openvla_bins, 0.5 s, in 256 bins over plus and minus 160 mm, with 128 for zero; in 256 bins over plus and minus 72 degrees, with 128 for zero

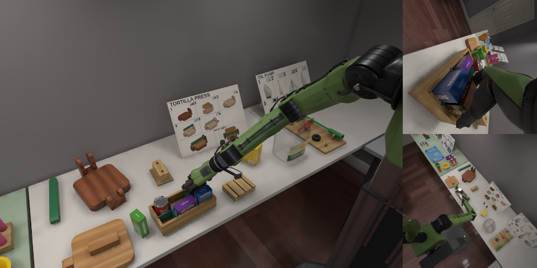R -21 208 1116, -27 41 87, -83 36 -43, 87, tips 15 -4 125, 24 97 126, 6 97 125, -10 40 66. Base. Camera 1668, -3 -81 -59

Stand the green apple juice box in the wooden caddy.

126 103 113 128 134 132 230 128 128 128 128 128 128 128 128 128 128 128 128 128 128 128
